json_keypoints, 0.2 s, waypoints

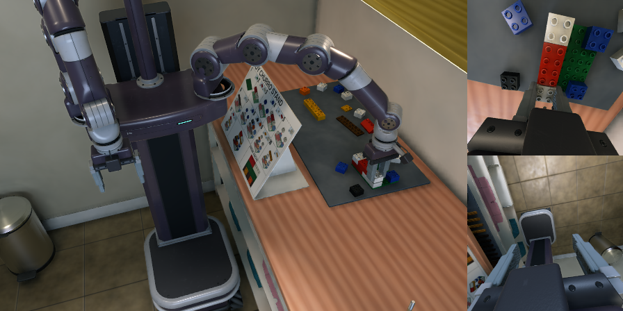R 323 -134 224, 0 0 -100, 0 -100 0, 94. L 376 617 57, 1 0 -100, -5 100 0, 30. Base. Camera 1152 -14 975, -73 17 -66, 27 96 -6
{"right": {"points": [322.9, -134.0, 343.9, 322.7, -77.2, 223.8, 322.7, -191.2, 224.0]}, "left": {"points": [375.3, 617.1, 176.6, 374.8, 642.6, 56.7, 377.2, 592.3, 56.6]}, "base": [0.0, 0.0, 0.000]}

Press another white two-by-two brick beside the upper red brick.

{"right": {"points": [322.9, -134.4, 343.7, 322.8, -77.5, 223.7, 322.8, -191.5, 223.8]}, "left": {"points": [374.1, 616.4, 165.1, 374.9, 627.4, 45.2, 375.9, 607.4, 45.0]}, "base": [-0.1, 0.3, -0.001]}
